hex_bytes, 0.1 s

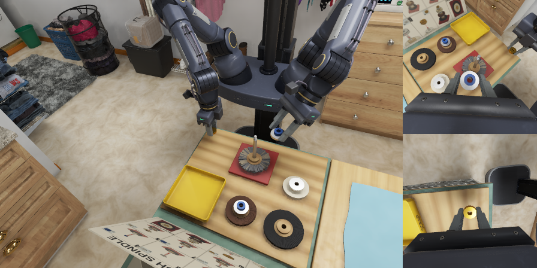R -43 683 642, 0 100 0, 44 0 90, 29. L 167 577 511, -55 82 -18, -32 0 95, 45. Base. Camera 752, -9 74 67, 99 12 0

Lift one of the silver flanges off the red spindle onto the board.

800800800800800800FDD6EC7CE85E800800800B1D800800800
